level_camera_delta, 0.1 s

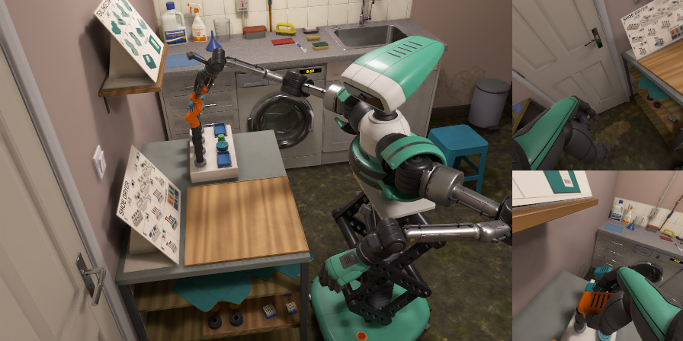R -291 754 1632, -42 90 -9, -18 2 98, 40, tips 15 18 124, 21 73 125, 4 73 125, -12 69 122, -28 69 109. L 157 888 729, -4 98 20, 98 0 20, 29, tips 15 -16 125, 15 -77 126, 7 -44 74, -10 -41 66, -21 -39 59. Base. Camera 1118, -3 58 81, 100 6 0

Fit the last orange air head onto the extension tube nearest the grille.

R480509499502506501486t500511498i500494499m500497499r500499500l500500500 L500500500500500500501t500500500m500500500r500500500l500500499 B500500500
